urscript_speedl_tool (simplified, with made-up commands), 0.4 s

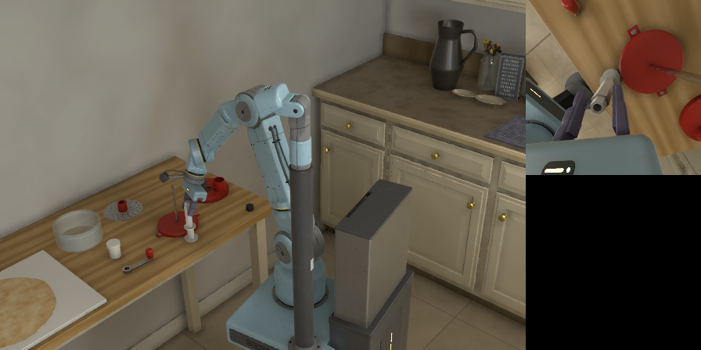R -297 1103 1720, -33 93 -16, -45 0 89, 38. Base. Camera 1222, -2 50 86, 100 5 0

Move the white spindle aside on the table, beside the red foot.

speedl(in_tool([-0.005, -0.006, 0.015, 0.00, 0.00, 0.00]), a=5)
rq_move(120)
set_base([0.000, 0.000, 0.000])
